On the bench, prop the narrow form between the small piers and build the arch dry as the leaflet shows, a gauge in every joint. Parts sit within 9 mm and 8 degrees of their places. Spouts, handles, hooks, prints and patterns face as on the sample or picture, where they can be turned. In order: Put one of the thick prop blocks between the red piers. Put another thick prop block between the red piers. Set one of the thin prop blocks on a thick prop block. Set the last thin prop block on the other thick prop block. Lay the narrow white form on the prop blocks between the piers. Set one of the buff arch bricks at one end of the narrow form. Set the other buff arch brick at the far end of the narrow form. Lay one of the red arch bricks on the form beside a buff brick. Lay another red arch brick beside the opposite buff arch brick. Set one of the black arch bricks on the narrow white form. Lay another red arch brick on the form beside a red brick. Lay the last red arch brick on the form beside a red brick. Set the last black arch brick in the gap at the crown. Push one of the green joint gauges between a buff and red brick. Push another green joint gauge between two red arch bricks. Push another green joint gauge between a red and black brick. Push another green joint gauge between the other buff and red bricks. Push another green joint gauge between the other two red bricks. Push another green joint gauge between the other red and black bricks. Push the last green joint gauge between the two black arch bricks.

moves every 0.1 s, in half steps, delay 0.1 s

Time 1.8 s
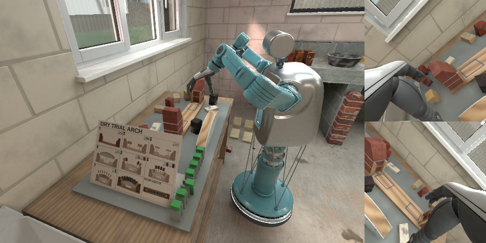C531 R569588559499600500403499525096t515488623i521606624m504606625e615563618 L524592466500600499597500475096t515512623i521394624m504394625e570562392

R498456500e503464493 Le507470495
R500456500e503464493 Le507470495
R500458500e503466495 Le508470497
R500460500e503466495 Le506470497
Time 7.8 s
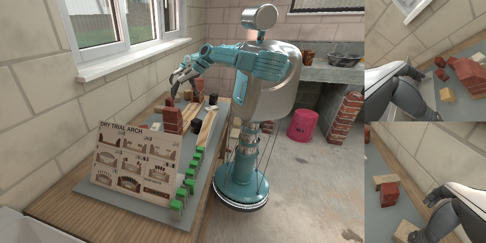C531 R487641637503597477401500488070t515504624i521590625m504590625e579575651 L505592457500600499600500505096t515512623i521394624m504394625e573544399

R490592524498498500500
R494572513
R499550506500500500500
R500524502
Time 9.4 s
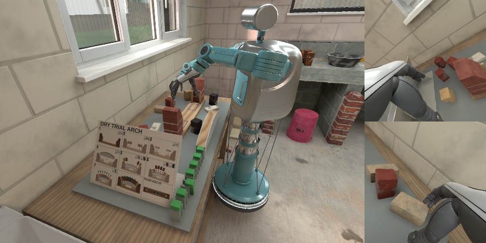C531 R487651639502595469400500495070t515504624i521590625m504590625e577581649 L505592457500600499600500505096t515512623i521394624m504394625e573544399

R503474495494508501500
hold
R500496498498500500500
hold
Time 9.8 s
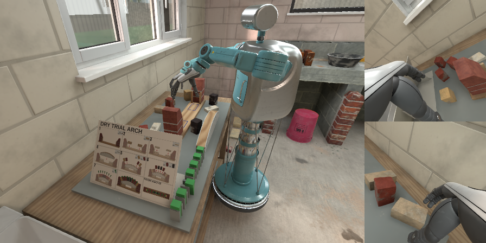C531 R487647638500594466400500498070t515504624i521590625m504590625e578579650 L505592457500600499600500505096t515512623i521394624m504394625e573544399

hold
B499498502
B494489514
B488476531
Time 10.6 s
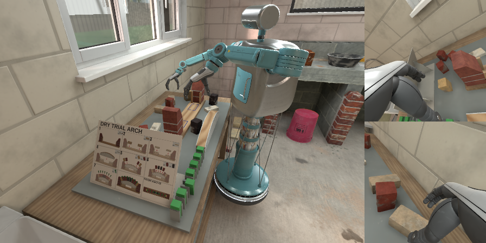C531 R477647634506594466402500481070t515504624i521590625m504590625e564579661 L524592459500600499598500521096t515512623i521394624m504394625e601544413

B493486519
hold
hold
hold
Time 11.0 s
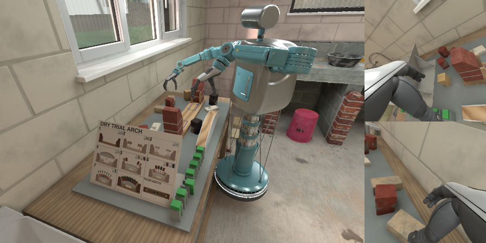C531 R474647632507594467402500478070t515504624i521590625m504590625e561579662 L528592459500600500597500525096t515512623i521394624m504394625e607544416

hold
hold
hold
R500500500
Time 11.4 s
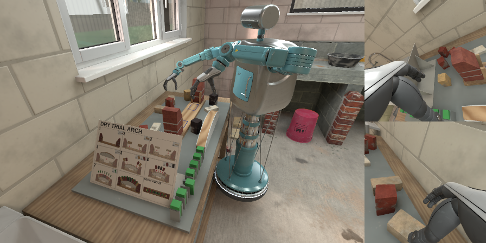C531 R475647632507594467402500478070t515504624i521590625m504590625e561579662 L527592459500600500597500524096t515512623i521394624m504394625e606544416

hold
hold
hold
R501508492498502500500
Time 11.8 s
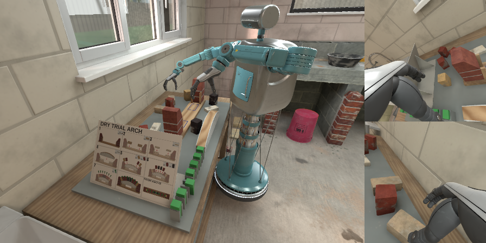C531 R475647632507594467402500478070t515504624i521590625m504590625e562579662 L527592459500600500597500524096t515512623i521394624m504394625e606544416

R502518486494506499500
R504532485489510498500
R502540489488514498500
R501538494489512498500
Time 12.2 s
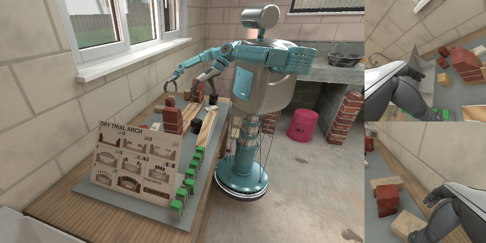C531 R475653629506591460401500485070t515504624i521590625m504590625e562582661 L527592459500600500597500524096t515512623i521394624m504394625e606544416

R500530498494508499500
R500516500
hold
hold
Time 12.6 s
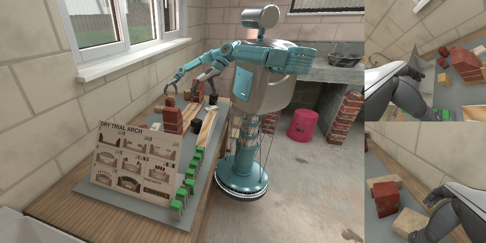C531 R475657629505590457401500489070t515504624i521590625m504590625e561585660 L527592459500600500597500524096t515512623i521394624m504394625e606544416

hold
R500514500
R500528500498500498500
R500544500
R500552502t500504500i500496500m500497500
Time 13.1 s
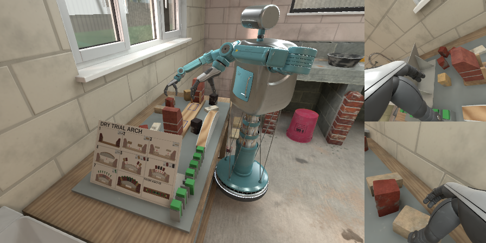C531 R475661629505590456401500489070t515504624i521590625m504590625e560588658 L527592459500600500597500524096t515512623i521394624m504394625e606544416

R500546500t500510500i500490500m500492500
R502534500t500513500i500486500m500488500
R500518500t500505500i500497500m500492500
Rt500508499i500494500m500498499
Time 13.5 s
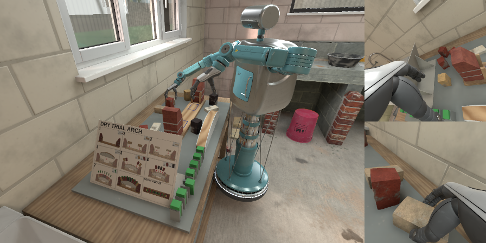C531 R475669629505590456401500489053t515513624i521581625m504581625e559594655 L527592459500600500597500524096t515512623i521394624m504394625e606544416

Rt501523496i499486498m500496498
Rt503538490i499476495m500491497
Rt503538490i499475495m500489498
Rt503540488i499472494m500486498
Rt503539489
R500498500t503536490i500474495m500487498
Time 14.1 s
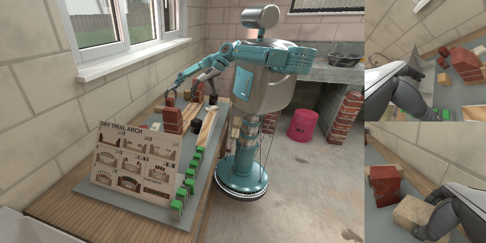C531 R475670629505590456401500489049t515515624i521580625m504580625e559594655 L527592459500600500597500524096t515512623i521394624m504394625e606544416

R500484500t502533492i500477496m500489498
R500462500t502529493i500480496m500491498
R498428500t502525495i500483497m500492498
R500400502t503522496i500485498m500493499
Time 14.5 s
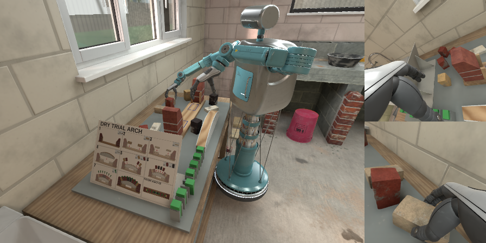C531 R475665629506590457401501489050t514515624i521579625m504580625e561589658 L527592459500600499597500524096t515512623i521394624m504394625e606544416

R500386498500502500500t503520497i500487498m501494499e518428537
R501386494500504500500t503519497e516432532
R504390485500506500500i499488498m500494499
R507394472500508500500t503522496i499486498m500493498
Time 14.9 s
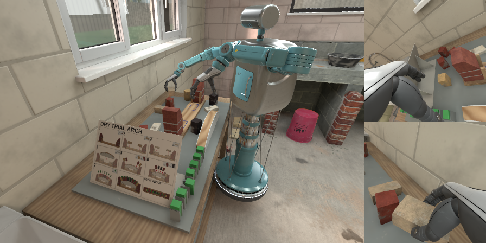C531 R475642628504590457400500491051t514514624i521579626m504580626e565575665 L527592459500600500597500524096t515512623i521394624m504394625e606544416

R510406452498508500500t503525495i499484497m500492498
R515422431498508500500t503527494i500482497
R518452412500510498500t503528494i500481497m500492498
R520478401500512498500
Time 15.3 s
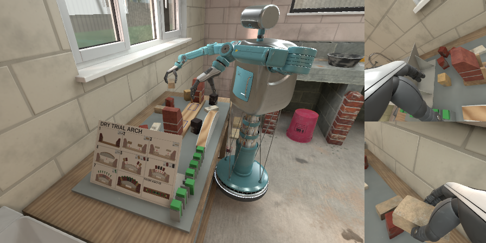C531 R478624616502590457400500497050t514514624i521579625m504580625e567570667 L527592459500600499597500524096t515512623i521394624m504394625e606544416

R523500395498512500500t504528494
R523512395498512500500
R523520395498514500500
R521522395498514500500t504527495i500482497e455532461
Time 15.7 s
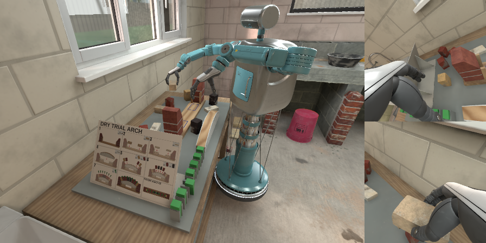C531 R482626594498590457400501505050t514514624i521579626m504580625e560575662 L527592459500600499597500524096t515512623i521394624m504394625e606544416

R521522397500512500500e451536451
R521518397500512500500e450542444
R523520397500514500500t503525495i499483497e451546435
R521520397498514500500e451546425
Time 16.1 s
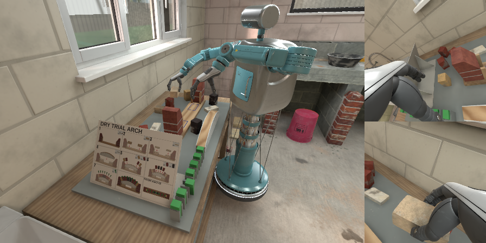C531 R487631571494590457401501515050t515514625i521579626m504580625e549584650 L527592459500600499597500525096t515512623i521394624m504394625e606544416

R521522397498512500500e456546418
R523522397500512500500e460544409
R523522397500510500500e466542404
R523524399500510500500e473538401
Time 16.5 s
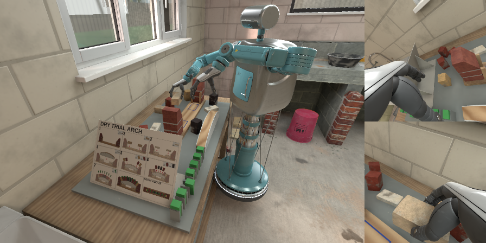C531 R491636549490590457403501525050t515514625i521579626m504580625e541594631 L527592459500600499597500524096t515512623i521394624m504394625e606544416

R522534403500510500500e481538400
R521540407500508500500e491536400
R519556420500508500500e503538412
R515562435500506502500e512534427
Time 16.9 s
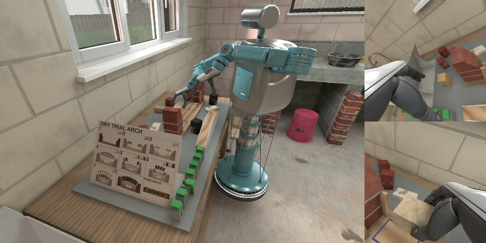C531 R495645528487590458405501531050t515514625i521579626m504580625e539602611 L527592459500600499597500524096t515512623i521394624m504394625e606544416

R510558462500504502500e512528453
R504542485e510518478
R500522500e505508495
hold
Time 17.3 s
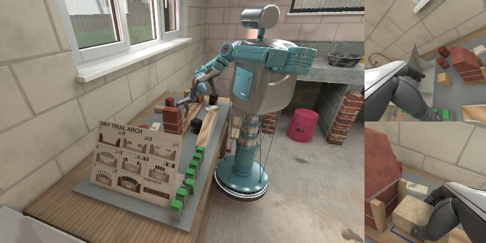C531 R497656521485590459406500534050t515514625i521579626m504580625e541606604 L527592459500600500597500524096t515512623i521394624m504394625e606544416

hold
hold
R498506500500500498500
R498516500501500496500
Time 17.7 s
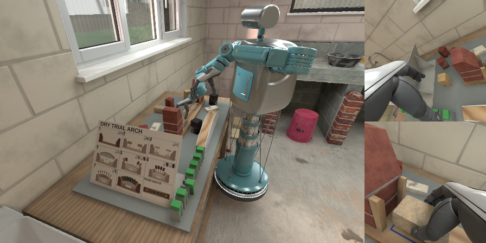C531 R497657521485590459406500534050t515514625i521579626m504580625e541606604 L527592459500600500597500524096t515512623i521394624m504394625e606544416

R500522500
R500518500
R500514502
R500514500t502519497i500487498m500495499
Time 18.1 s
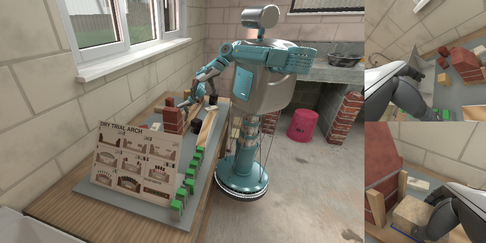C531 R496662521487590459406502534050t515514625i521579626m504580625e542608603 L527592459500600500597500524096t515512623i521394624m504394625e606544416

Rt500506500i500496500m500498500
Rt500499500i500501500m500501500
R500498502t500499500i500502500m500501500
Rt500499500i500502500m500502500
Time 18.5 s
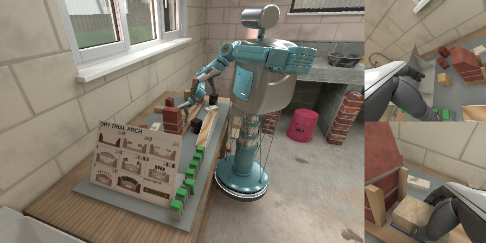C531 R496663521487590459406502534053t515512625i521580626m504581625e543608603 L527592459500600500597500524096t515512623i521394624m504394625e606544416

Rt500499500i500502500m500503500
R500498500t500494500i500505500m500506500
R500484500t501490499i500508500m500508500
R500464500500498500500t500492500m500505500
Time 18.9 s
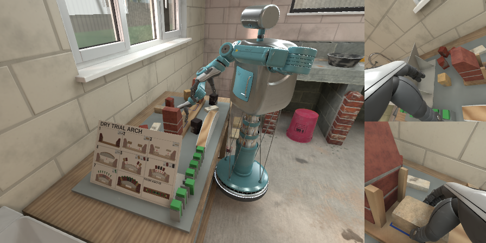C531 R496662521487590459406502534061t515509625i521584626m504585625e542608603 L527592459500600500597500524096t515512623i521394624m504394625e606544416

R499440504504492499500t500497500e478470516
R493424509508486499500i500501500e471456521
R482426523510478496500e471450535
R472442539511470496500e478450548
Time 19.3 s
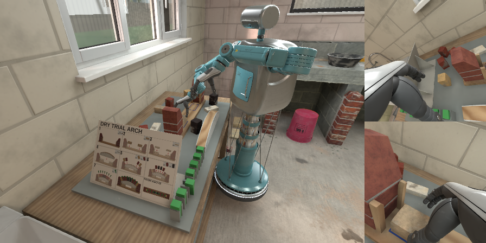C531 R496649522490592462404501526071t515503625i521589626m504589625e537600608 L527592459500600500597500524096t515512623i521394624m504394625e606544416

R466462548514466498500e484454551
R464478551516466499500
R466492548516468499500
R467498546514468500500
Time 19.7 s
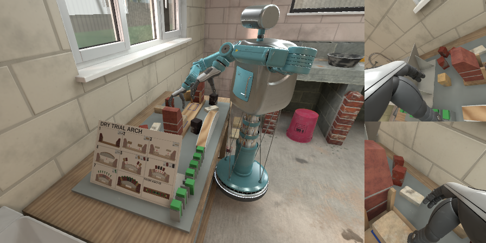C531 R489642533500596471400501503070t515504625i521589626m504589625e535591618 L527592459500600500597500524096t515512623i521394624m504394625e606544416

R469500544514468502500
R471500543514468502500
R471500541515466504500
R470502540515466504500
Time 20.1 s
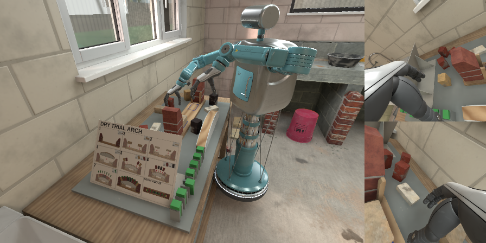C531 R482642543505598482402501479070t515504625i521589626m504589625e535587624 L527592459500600500597500524096t515512623i521394624m504394625e606544416

R472502539513468506500
R472500541513468506500e499476518
R472500541513468506500
R474502541513466508500
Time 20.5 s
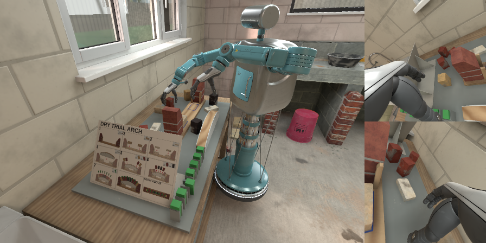C531 R476642552504600493410501456070t515504625i521589626m504589625e535582628 L527592459500600500597500524096t515512623i521394624m504394625e606544416

R474502541512466508500
R472500541512468508500
R472502541512468510500
R473504543512466512500
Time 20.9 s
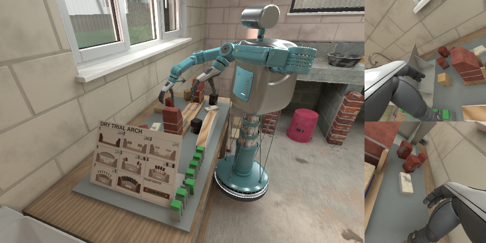C531 R470643561499600502424500435070t515504625i521589626m504589625e535580630 L527592459500600500597500524096t515512623i521394624m504394625e606544416

R472506547510466510500
R472508549510466510500
R472518549508466513500
R470528548508468513500
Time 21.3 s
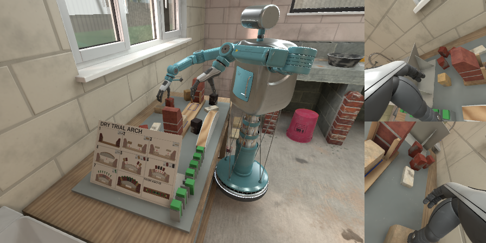C531 R464644572489599508442500418070t515504625i521589626m504589625e536581632 L527592459500600500597500524096t515512623i521394624m504394625e606544416

R475544543508470513500
R481554532506472511500
R489552518504480510500
R495538507503488506500
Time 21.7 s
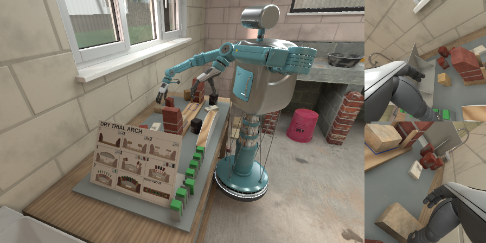C531 R459654580479597509460500408070t515504625i521589626m504589625e537587629 L527592459500600500597500524096t515512623i521394624m504394625e606544416

R500520502
hold
hold
hold
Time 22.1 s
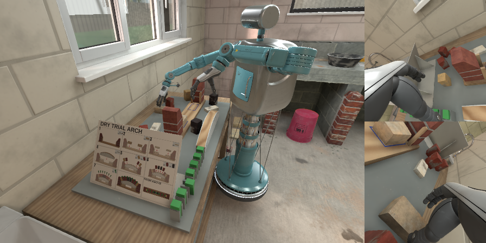C531 R458657580477597509464500407070t515504625i521589626m504589625e537589628 L527592459500600500597500524096t515512623i521394624m504394625e606544416

R498512500
R498526502500498502500
R498542502
R498550502t500501500i500499500m500497500
